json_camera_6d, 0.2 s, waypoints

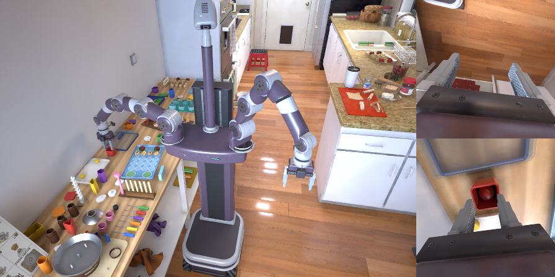R -662 58 1854, 4 81 58, 97 10 -21, 43. L 379 196 1181, 5 81 58, 97 10 -21, 94. Base. Camera 1154, -5 -81 -58
{"right": {"position": [-0.662, 0.058, 1.854], "rotation": [0.226, -0.571, 0.789, 0.973, 0.102, -0.205], "gripper": 0.043}, "left": {"position": [0.379, 0.196, 1.181], "rotation": [0.230, -0.572, 0.787, 0.972, 0.096, -0.215], "gripper": 0.094}, "base": [0.000, 0.000, 0.000]}

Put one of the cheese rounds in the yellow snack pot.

{"right": {"position": [-0.699, 0.044, 1.795], "rotation": [0.217, -0.483, 0.848, 0.974, 0.171, -0.151], "gripper": 0.043}, "left": {"position": [0.379, 0.196, 1.181], "rotation": [0.230, -0.573, 0.787, 0.972, 0.097, -0.214], "gripper": 0.094}, "base": [0.001, 0.000, 0.000]}
